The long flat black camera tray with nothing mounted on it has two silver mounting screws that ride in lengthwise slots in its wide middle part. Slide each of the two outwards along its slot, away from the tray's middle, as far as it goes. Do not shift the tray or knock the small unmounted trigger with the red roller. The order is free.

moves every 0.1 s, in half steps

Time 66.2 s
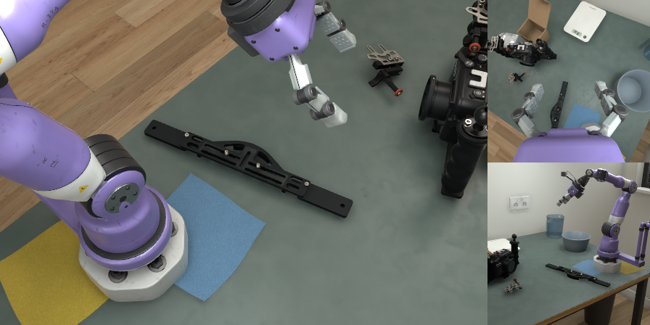C556 R522597338565576492481506402082

hold
R500500500483480502500
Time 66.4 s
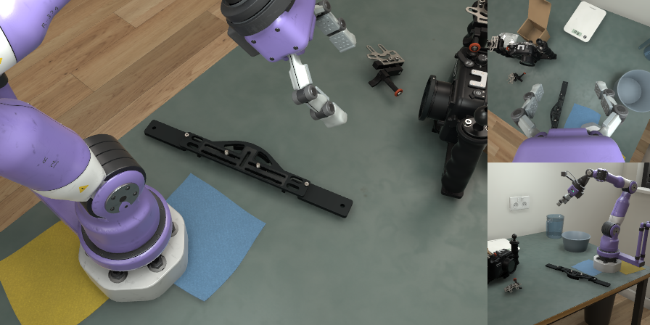C556 R522597338565576492483504402082

R500500500455446506500
R500500500435426509500
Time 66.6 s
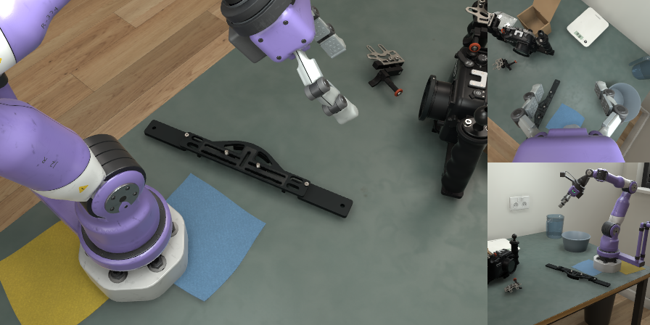C556 R522597338565576492507483402082

R500500500431420510500
R500500500431418510500
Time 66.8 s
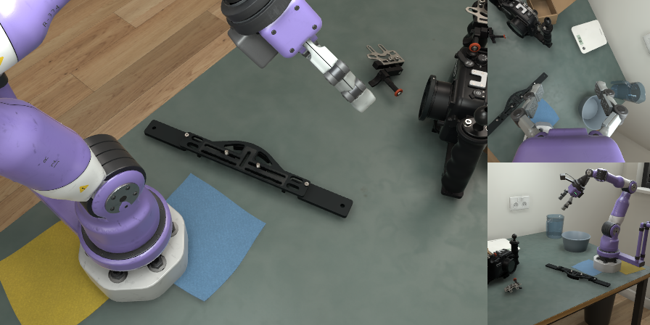C556 R522597338564576491537459416082

R500500500429416510500
R500500500429416508500
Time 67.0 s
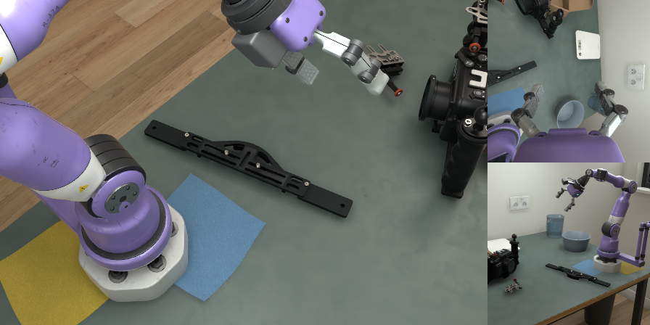C556 R522597338565576492561442446082

R500500500431418508460
R497506503442434509460
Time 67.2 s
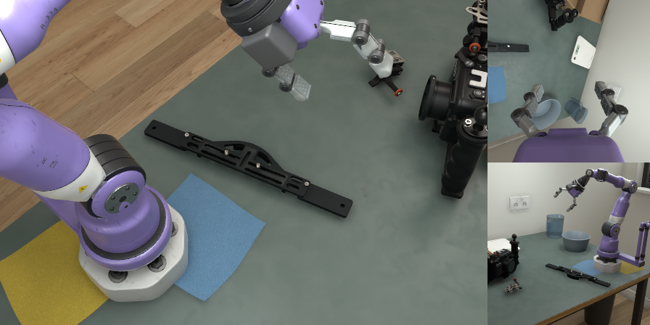C556 R522597338565576492574435481082

R495516511456458509460
R488534522467472508460
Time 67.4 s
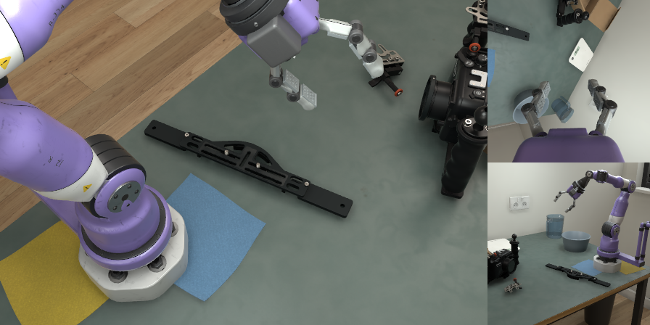C556 R521598339564576490576435498067

R480556534471476507460
R474566541473476507460
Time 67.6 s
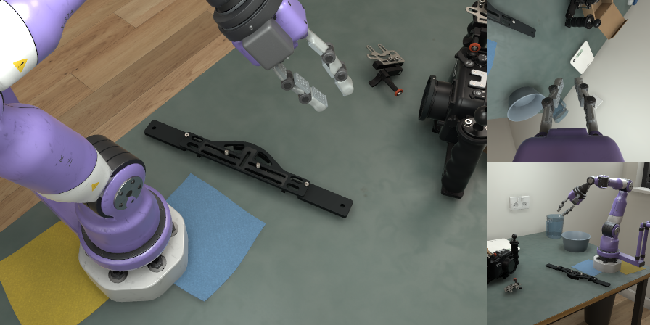C556 R518606344563576486577439516023

R470568542473476509472
R469568539471478509500
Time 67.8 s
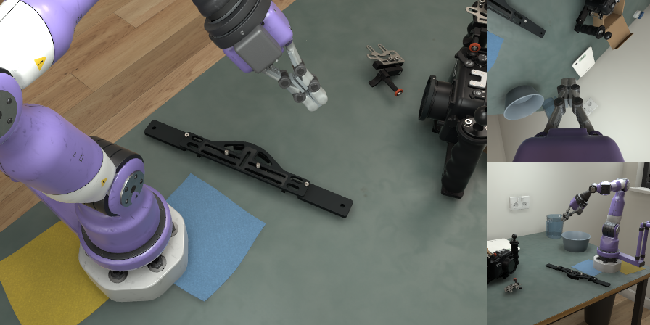C556 R515614349562576484577443529000

R469568539471478509500
R467568539473476509500
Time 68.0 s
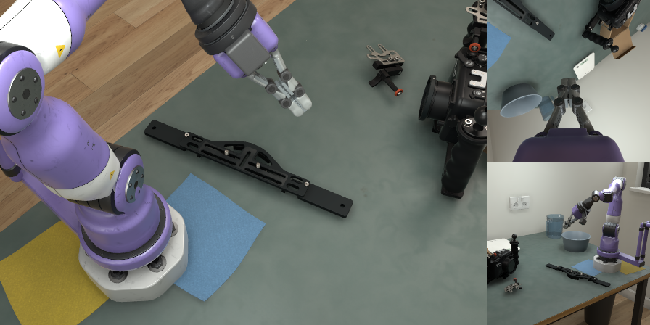C556 R512621353562576480575449542000

R465568538473476509500
R463570536473476509500
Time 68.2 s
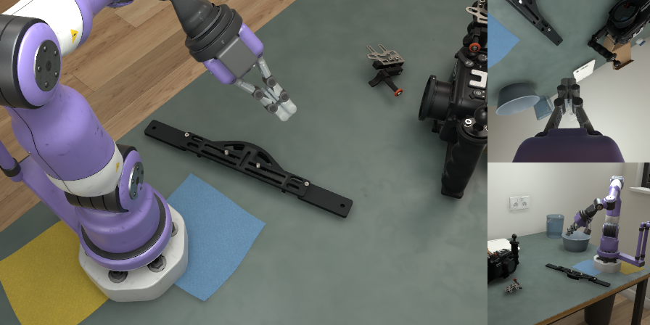C556 R508629357562575477572457554000

R464570534473476509500
R462570533473478509500
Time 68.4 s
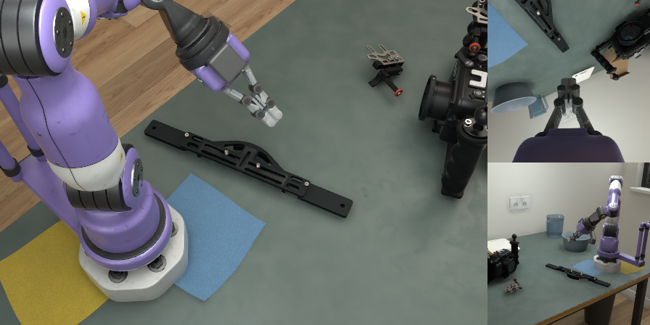C556 R504636361563574475567465565000

R462570531473478509500
R464572527472478511500
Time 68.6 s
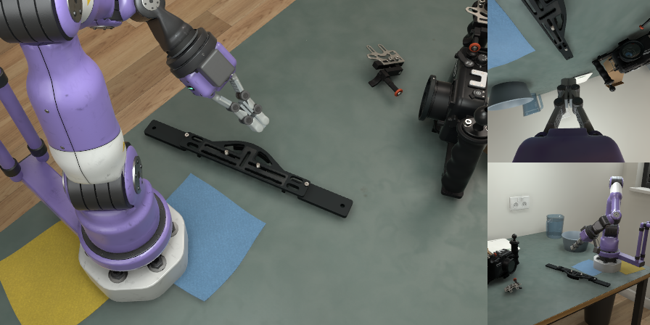C556 R500644364563572472562475574000

R462574525472476511500
R465570522475478510500
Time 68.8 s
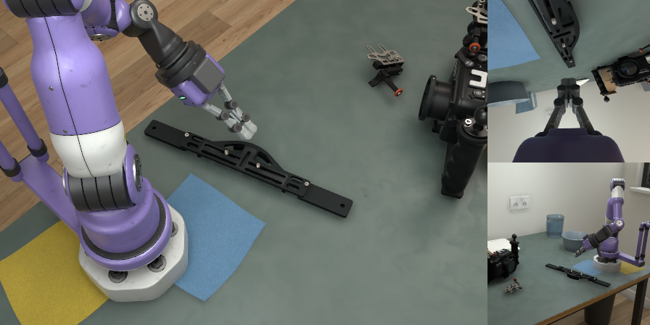C556 R496652366564571470556485582000

R471564517477480510500
R477550510481484509500
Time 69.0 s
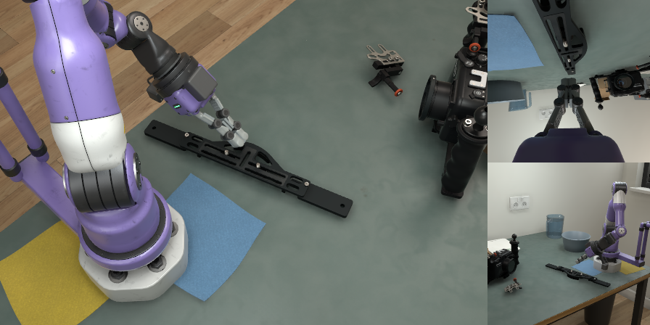C556 R493659368564570468550494586000

R486532505486488507500
R493518502493492504500
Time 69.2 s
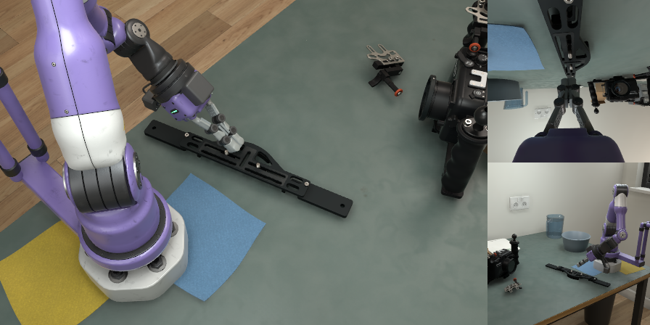C556 R492661368564569467546499589000

R498508501
hold
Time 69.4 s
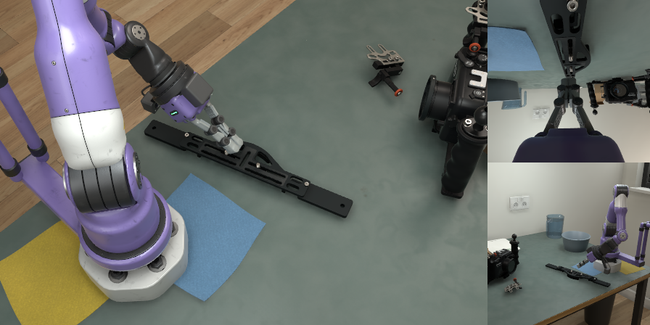C556 R491662368564569467546500589000

R500502500
hold
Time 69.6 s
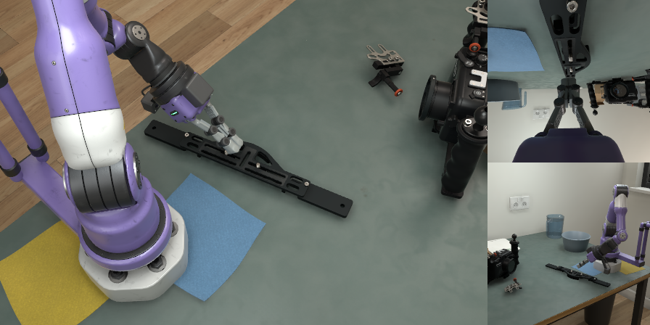C556 R491662368564570467546500589000

R500500500
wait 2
R500508500
